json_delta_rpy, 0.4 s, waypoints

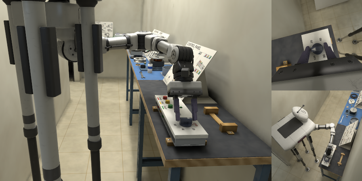R 92 -516 88, -50 -19 -85, -35 94 0, 47. Base. Camera -611 -528 405, 91 25 -32, 27 -96 3

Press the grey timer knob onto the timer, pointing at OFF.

{"arm": {"position": {"x": 11.5, "y": 26.5, "z": 54.1}, "rotation": {"roll": 0.9, "pitch": -1.7, "yaw": 9.9}, "grip": 0.79}, "base": {"forward": -0.3, "left": -0.2, "turn_left": 0.0}}
